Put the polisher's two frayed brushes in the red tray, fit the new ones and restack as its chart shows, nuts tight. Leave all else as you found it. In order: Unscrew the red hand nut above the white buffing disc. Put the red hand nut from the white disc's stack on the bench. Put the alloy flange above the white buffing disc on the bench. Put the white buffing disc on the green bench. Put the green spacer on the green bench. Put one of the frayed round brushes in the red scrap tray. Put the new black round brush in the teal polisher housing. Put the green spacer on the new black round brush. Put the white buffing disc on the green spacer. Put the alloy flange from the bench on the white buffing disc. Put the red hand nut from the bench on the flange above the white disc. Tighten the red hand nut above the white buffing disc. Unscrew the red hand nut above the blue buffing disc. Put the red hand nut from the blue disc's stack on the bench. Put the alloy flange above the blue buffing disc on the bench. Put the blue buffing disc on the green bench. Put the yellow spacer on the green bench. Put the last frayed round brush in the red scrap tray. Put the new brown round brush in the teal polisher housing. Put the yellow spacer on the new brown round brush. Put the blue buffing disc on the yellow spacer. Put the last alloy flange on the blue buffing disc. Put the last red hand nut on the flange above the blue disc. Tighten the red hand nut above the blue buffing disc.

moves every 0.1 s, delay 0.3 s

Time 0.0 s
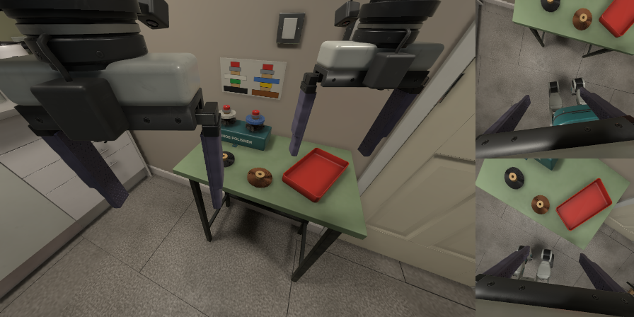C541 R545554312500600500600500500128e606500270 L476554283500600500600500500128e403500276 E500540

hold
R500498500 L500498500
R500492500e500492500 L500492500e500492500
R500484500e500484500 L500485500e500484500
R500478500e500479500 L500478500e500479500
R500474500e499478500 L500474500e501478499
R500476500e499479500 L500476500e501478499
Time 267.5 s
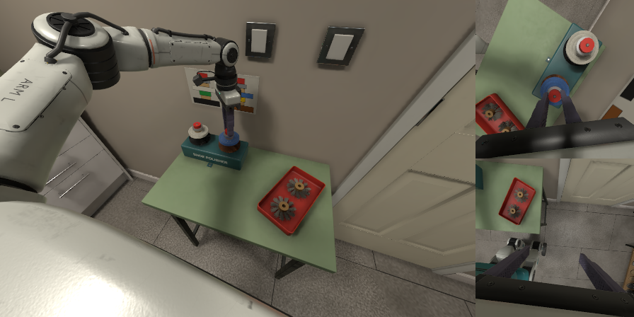C548 R597551258500600500593500463128e628514197 L491603375500600500463500593030e439524323 E522548

L500501500500555500500
L500500500500555500500e499504501
L500500500500555500500
L500500500500556500500
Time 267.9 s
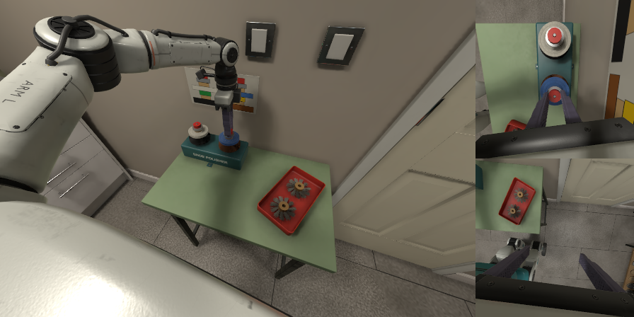C548 R597551258500600500593500463128e628514197 L491603375500600500527500596030e438525323 E522548

L500500501500556500500e499503500
L500500501500555500500
L500501501501555500500
L500501501501555500500e499503501
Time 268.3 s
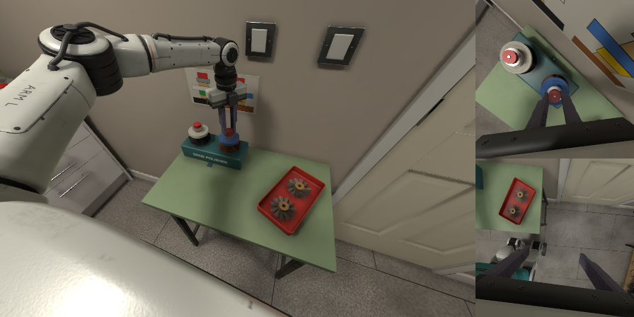C548 R597551258500600500593500463128e628514197 L491603375500600500589500545030e437527323 E522548

L500501501500555500500
L500501501500556500500
L500501501500556500500e498501499
L500501500500555500500
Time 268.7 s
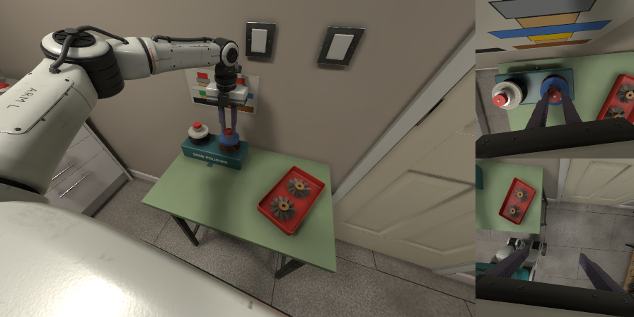C548 R597551259500600500593500463128e628514198 L491603375500600500594500465030e437528323 E522548

L500501500500555500500
L500501500500556500500e499502500
L500500500500556500500
L501501500500555500500
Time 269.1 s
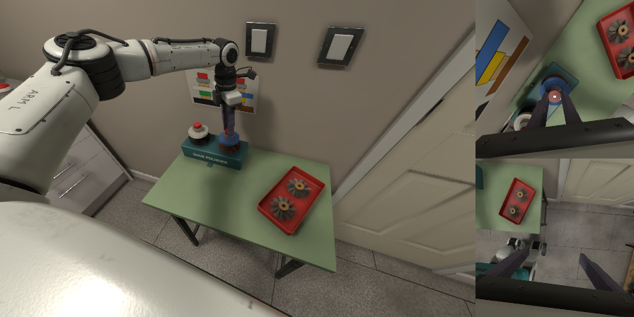C548 R597551259500600500593500463128e628514198 L491604375500600500546500411030e437530324 E522548

L501501500500555500500
L500501500500555500500e500500500
L500501500500552500500
L500500500500533500500
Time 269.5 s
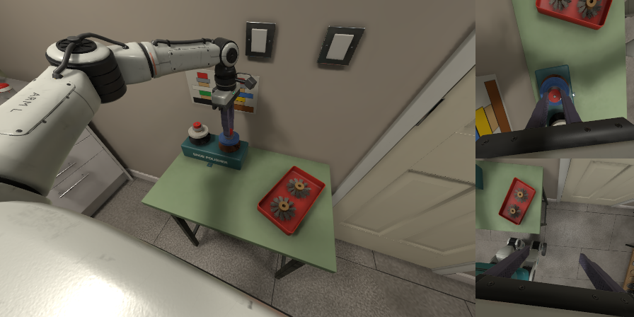C548 R597551258500600500593500463128e628514197 L491603375500600500456500410030e436531324 E522548

hold
hold
L500500500500500500500
hold
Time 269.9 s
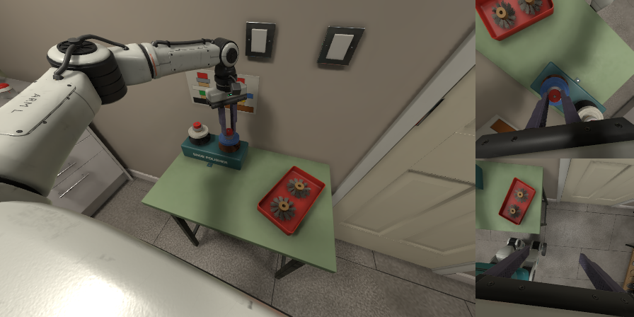C548 R597551258500600500593500463128e628514197 L491603375500600500413500450030e436532324 E522548

L500500500500500500510
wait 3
L500500500500496500500
L500500500500477500500
L500500500500457500500
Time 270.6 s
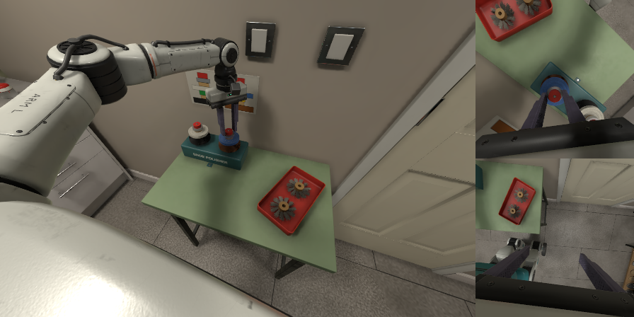C548 R597551258500600500593500463128e628514197 L491603375500600500413500451040e436532324 E522548

L500500500500447500500e501497500
L500500500500445500500
L501500500500444500500e501495499
L500501500500444500500
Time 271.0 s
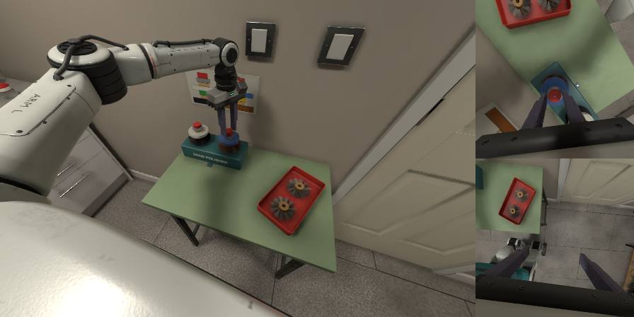C548 R597551258500600500593500463128e628514197 L491603375500600500434500425040e436532324 E522548

L500500500500445500500
L500500500500445500500e501496499
L500500500500444500500
L500499500500444500500
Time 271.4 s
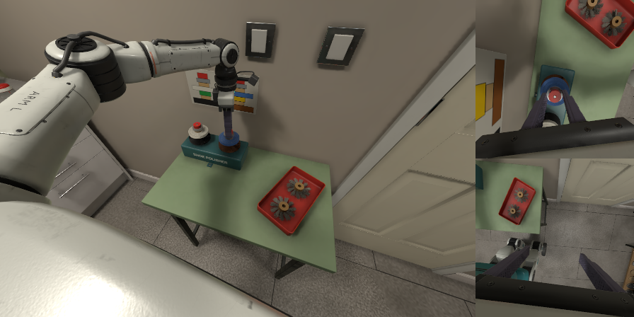C548 R597551258500600500593500463128e628514197 L491604375500600500511500401040e436530324 E522548

L500500500500445500500e501496499
L500501500500445500500
L500500500500445499500
L500500500500445499500e499496499
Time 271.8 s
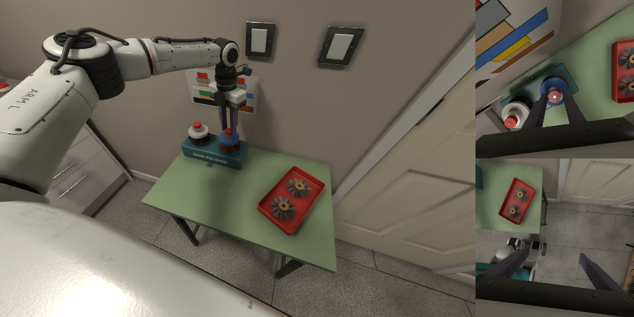C548 R597551258500600500593500463128e628514197 L491603375500600500581500441040e437529323 E522548

L500500500500445500500
L500499500500444500500
L500500500500444500500e501496499
L500500500500445500500
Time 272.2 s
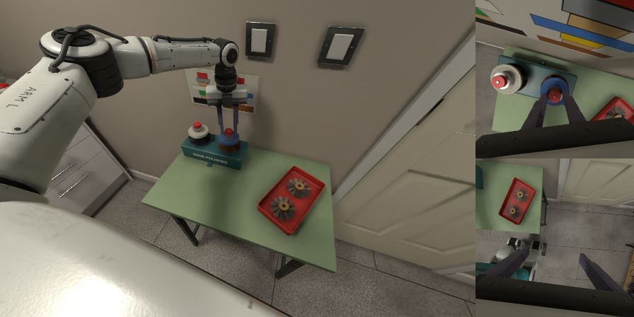C548 R597551258500600500593500463128e628514197 L491604375500600500598500520040e437527323 E522548

L500500500500445499500e501494499
L500500500500445499500
L500500500500445500500
L500500500500448500500e502495499
